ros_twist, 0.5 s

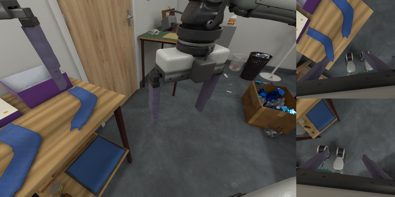R 329 -175 136, 0 0 -100, 0 -100 0, 128. L 413 152 232, 0 0 -100, 0 -100 0, 128. Base. Head -19 41. Camera 149 -28 372, 72 -24 -65, -32 -95 0

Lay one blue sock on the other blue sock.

right_twist: {linear: {x: 0.000, y: 0.002, z: 0.000}, angular: {x: 0.00, y: 0.00, z: 0.00}}
right_gripper: {position: 0.128}
left_twist: {linear: {x: 0.000, y: 0.002, z: 0.000}, angular: {x: 0.00, y: 0.00, z: 0.00}}
left_gripper: {position: 0.128}
cmd_vel: {linear: {x: 0.098, y: 0.012}, angular: {z: 0.499}}
head: {pan: 0.00, tilt: 0.00}
